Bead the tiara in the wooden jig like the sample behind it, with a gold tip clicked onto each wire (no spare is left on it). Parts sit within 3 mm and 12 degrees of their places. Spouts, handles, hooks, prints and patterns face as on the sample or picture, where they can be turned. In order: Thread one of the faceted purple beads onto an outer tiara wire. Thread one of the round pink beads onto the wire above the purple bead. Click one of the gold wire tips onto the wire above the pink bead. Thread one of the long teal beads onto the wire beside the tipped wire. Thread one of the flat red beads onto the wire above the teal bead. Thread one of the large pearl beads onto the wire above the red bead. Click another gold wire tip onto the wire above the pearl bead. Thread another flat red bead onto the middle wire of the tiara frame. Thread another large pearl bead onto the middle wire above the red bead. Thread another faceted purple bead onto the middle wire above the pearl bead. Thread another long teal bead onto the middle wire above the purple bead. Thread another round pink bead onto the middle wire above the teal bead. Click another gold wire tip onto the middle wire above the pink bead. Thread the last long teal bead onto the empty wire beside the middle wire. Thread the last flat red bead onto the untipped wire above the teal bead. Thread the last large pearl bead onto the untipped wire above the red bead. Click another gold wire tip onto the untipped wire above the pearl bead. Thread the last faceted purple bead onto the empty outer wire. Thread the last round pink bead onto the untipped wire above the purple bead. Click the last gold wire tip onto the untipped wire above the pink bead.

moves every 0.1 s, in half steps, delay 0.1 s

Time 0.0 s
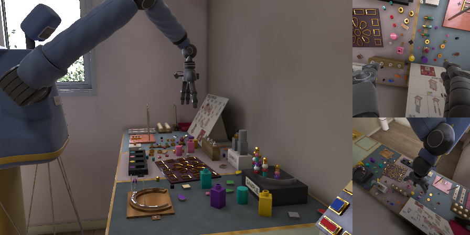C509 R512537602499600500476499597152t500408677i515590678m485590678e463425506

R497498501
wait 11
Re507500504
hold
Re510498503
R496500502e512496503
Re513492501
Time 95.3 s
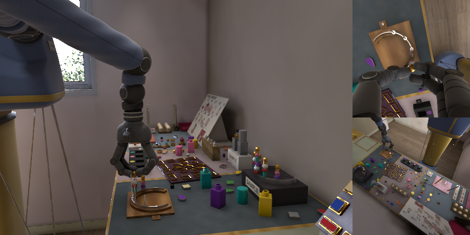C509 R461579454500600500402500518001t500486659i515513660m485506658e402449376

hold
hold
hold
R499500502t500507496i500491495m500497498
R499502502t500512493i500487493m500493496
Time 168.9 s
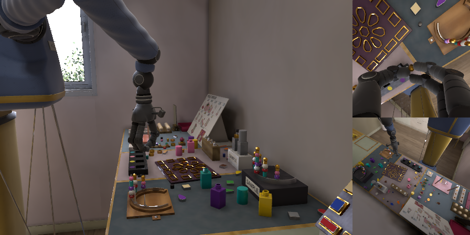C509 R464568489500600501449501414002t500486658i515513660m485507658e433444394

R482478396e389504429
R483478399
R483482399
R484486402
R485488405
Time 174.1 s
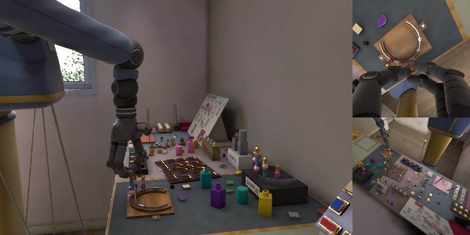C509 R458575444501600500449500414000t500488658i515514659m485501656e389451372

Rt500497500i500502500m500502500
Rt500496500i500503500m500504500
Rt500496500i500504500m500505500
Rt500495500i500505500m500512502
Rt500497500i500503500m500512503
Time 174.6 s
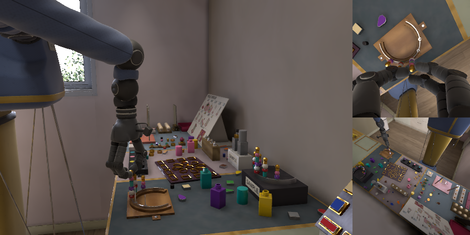C509 R458575444500600500449500414008t500482658i515519660m485507656e389451372

Rt500499501i500499501m500510504
hold
hold
Ri500499500
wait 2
R496482502t500502499i500498499m500499500
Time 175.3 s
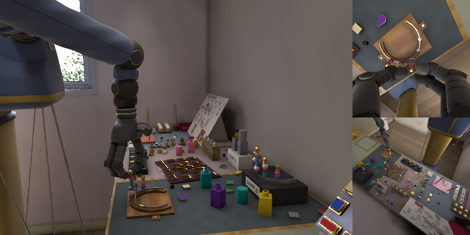C509 R458575444500600500449500414014t500481659i515518660m485516660e389451372

R498462503500498500500t500504498i500497498m500498499
R498436503500496500500t500501499i500499499m500499500
R500422512499494502500t500502499i500498499m500498499
R500444547499488502500t500499501i500500501m500500501
R504478584501482503500
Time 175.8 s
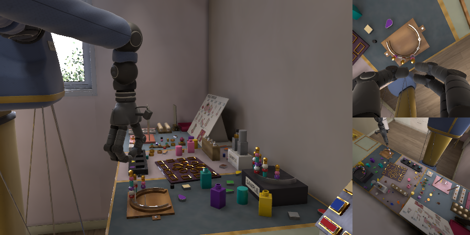C509 R458561448500600500454500411009t500484657i515516659m485515659e389450372

R507504606500478504500m500501501
R506518611500476504500
R505524610502476504500
R501526608503476502500
R501524608503476502500
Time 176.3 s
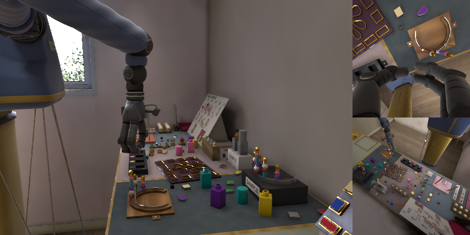C509 R460566477497600500474499403010t500483658i515516660m485516660e419448385

R505524610503476502500
R506526611503478502500
R505526610503478502500
R503524609503476502500
R503524609503476502500e608454608
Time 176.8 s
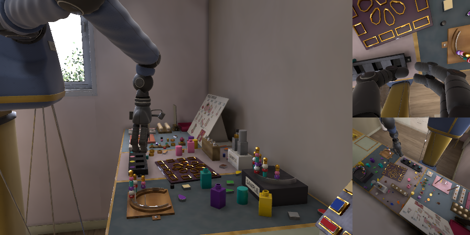C509 R461574506494600501496501400010t500483658i515516660m485516660e448452407

R503524609503476502500e603452612
R506524615503474502500e591480612
R503528613503476502500e573514600
R505524605503478502500e560522591
R504524603505476503500e552522589
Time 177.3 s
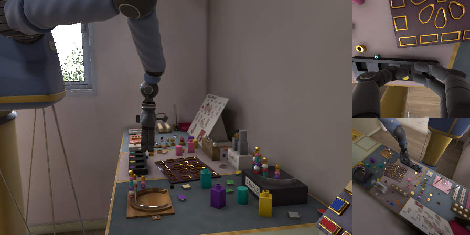C509 R462581535491600502518503402010t500483658i515516660m485516660e472448438

R503528597505476503500
R502528590504478500500
R503528581504480500500
R501524557504484500500
R499520532503490499500
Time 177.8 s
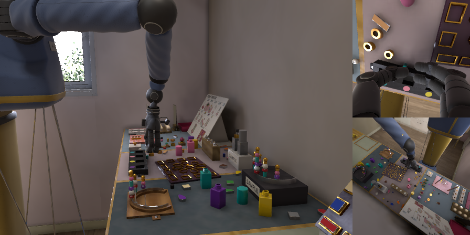C509 R463589558488599503537507407010t500483658i515516660m485516660e481455460

R496512514
R497502505500498500500
hold
hold
hold
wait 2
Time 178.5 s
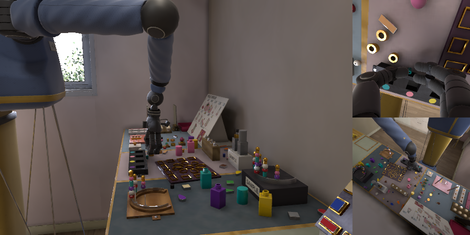C509 R463591559488599503539507408010t500483658i515516660m485516660e482456463

R495506501
R493516503
R495522501
R497522501e499510497
R497518501
R495512501
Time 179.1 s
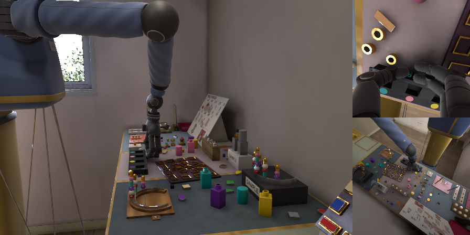C509 R462596559488599503539507408010t500483658i515516660m485516660e482459464

R495506501
hold
hold
Rt500504501i500496500m500496500
Rt500505501i500495500m500495500
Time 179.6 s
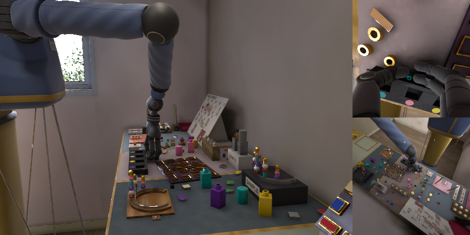C509 R462598559488599503539507408009t500484658i515516660m485515660e482460464

Ri500495500m500495500
Rt500504500i500495500m500495500
Rt500499500i500495500m500499500
Rt500500499i500500499m500499499
hold
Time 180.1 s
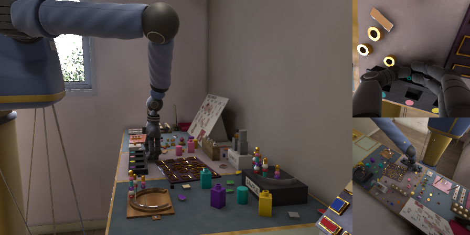C509 R462598559488599503539507408000t500487659i515509660m485512661e482460464

Rt500502499i500501500m500498499
hold
hold
R499496497501496498500
R503496495501490498500
